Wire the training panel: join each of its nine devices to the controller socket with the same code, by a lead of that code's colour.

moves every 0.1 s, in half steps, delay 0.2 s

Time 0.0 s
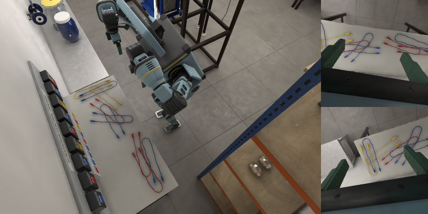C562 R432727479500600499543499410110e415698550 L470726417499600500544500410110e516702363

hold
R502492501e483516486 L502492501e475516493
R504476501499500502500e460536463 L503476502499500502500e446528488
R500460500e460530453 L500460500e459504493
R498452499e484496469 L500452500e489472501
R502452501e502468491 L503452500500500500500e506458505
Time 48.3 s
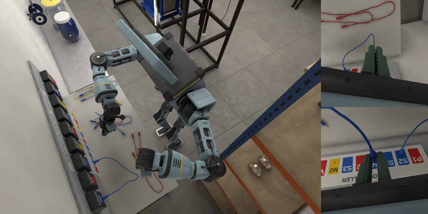C562 R412783353461587471559500419011e409722441 L481750296492600499510500400003e556724291

R439554464e516542474
R450524470e512526482
R466508478e510512487
R483500489
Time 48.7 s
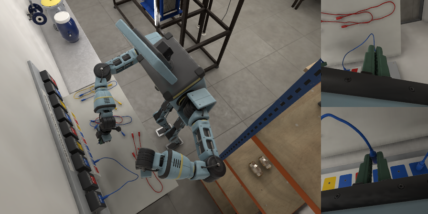C562 R403801347459588476551500414011e413735434 L481751295492600499510500400003e556724291

hold
hold
hold
R497498500
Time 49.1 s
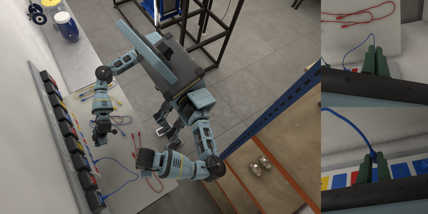C562 R397804343459588476551500414011e414736432 L481750296492600499510500400003e556724291

hold
R496496499499500502500
R491488495498502503500
R483484492496502505500
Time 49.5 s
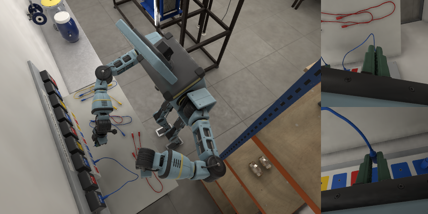C562 R396803344459588476551500414011e414736432 L481751296492600499510500400003e556724291

R480484489496502505500
R480490489
R480496489
R482500491
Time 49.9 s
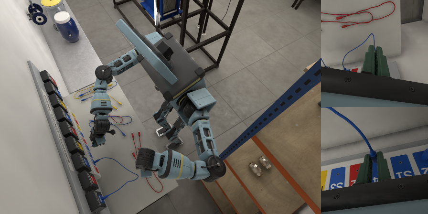C562 R393801342456586474550500413011e414736432 L481751296492600499510500400003e556724291

R483500489
R487500490
hold
hold
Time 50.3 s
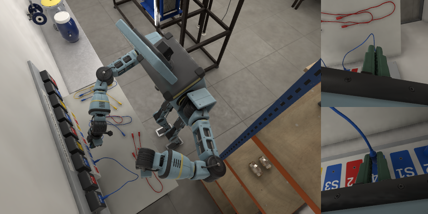C562 R390800340457586474550500413011e416737430 L481751296492600499510500400003e556724291

hold
R487498494
R482498491
R480500489
R477500487
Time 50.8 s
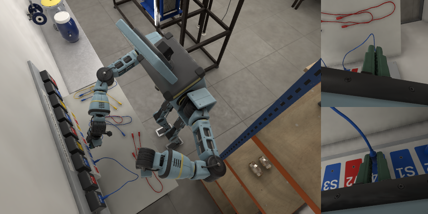C562 R389800339457587475550500413011e416737429 L481750296492600499510500400003e556724291

R473500486
R470500484
R474500487
hold
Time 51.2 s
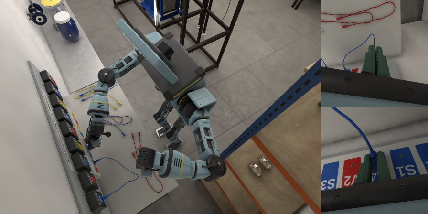C562 R387800338458587476550500413011e418738427 L481750296492600499510500400003e556724291

hold
R483500492
R492500497495500506512
R494500498
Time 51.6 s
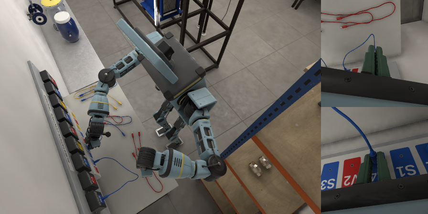C562 R387800338458587476550500413011e418739427 L481750296492600499510500400003e556724291

hold
hold
R503498500
R505492504
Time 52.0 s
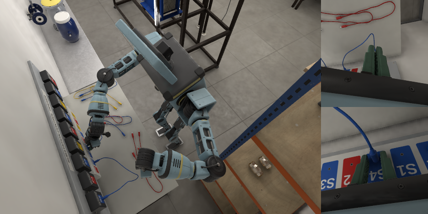C562 R386800338456586474550500413023e417738428 L481751295492600499510500400003e556724291

R508482506e495478503
R521470512e490470510
R537462521e484466520
R561464539e477462533
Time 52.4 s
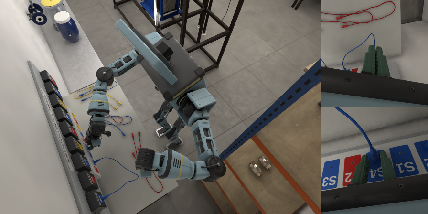C562 R388798339455586474550500413023e416736429 L481751296492600499510500400003e556724291

R583470550501496498483e475460541
R583490553501476498500
R571506549500454500500
R556522542500436500500
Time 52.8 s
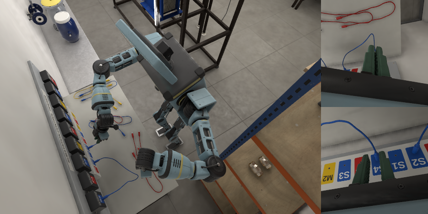C562 R402791347456586473553500415012e412728436 L481751296492600499510500400003e556724291

R545530536500424500500e467508571
R537536534500420500500e471512569
R534540535500420500500e476518563
R529544534501422498500e481522556
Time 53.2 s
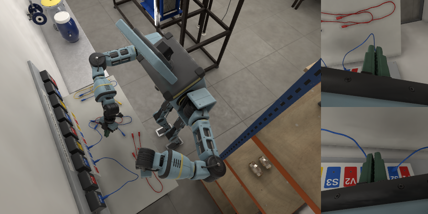C562 R413795356473585455586500450003e405728450 L481750296492600499510500400003e556724291

R526544531498422499500e487512546
R522542527498428499500e491510534
R519540528500436500500e494522523
R516538525500438500500
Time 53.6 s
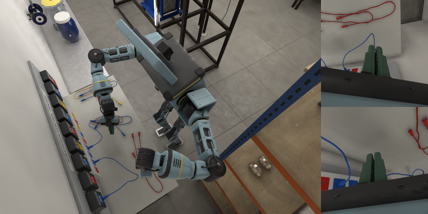C562 R419805363502585448600500504003e400731462 L481750296492600499510500400003e556724291

R516538525499438502500e497560520
R514542527499440502521e501580518
R514552527500452500500e504574514
R512558527500466500500e507554508
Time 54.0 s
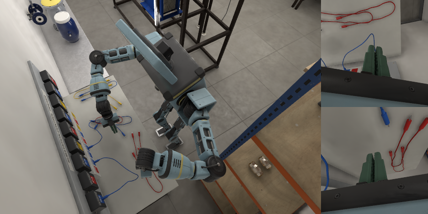C562 R423813368525585454588500548003e399739466 L481751296492600499510500400003e556724291

R509552520500482500500e506534505
R506534512
R503518505
hold
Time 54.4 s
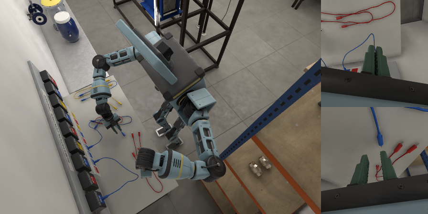C562 R425824373535585460576499565024e401752468 L481750296492600499510500400003e556724291

hold
hold
R506508499
R512516497
R519526495499500502500
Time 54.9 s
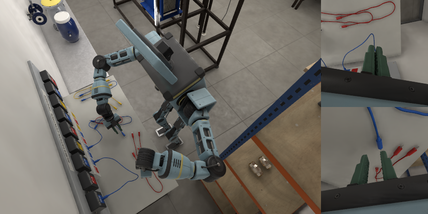C562 R426825374535585461576499565024e401753468 L481751296492600499510500400003e556724291

R522532495
R521536496
R515534497
R506526499
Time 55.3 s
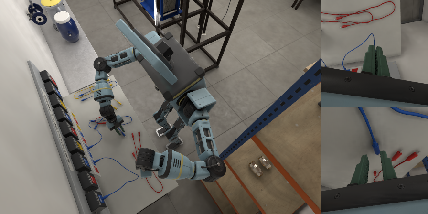C562 R430831373534585460576500565024e402756467 L481751296492600499510500400003e556724291

R503520500
R500510500
hold
R500502500500500500476
